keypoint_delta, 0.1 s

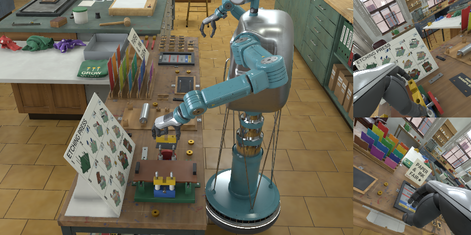R 192 738 2122, 0 100 0, -96 0 29, 27, tips 14 26 124, 21 68 125, 4 68 125. L -39 783 1112, 1 97 26, 100 0 -4, 48, tips 14 -4 125, 15 -88 125, 6 -45 63. Base. Camera 949, 0 53 85, 100 0 0

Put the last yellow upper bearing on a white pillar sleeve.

R500500500505500500496500502t500500500i500500500m500500500 L501508501484501499515501498t502469497i503529497m500500500 B500500500
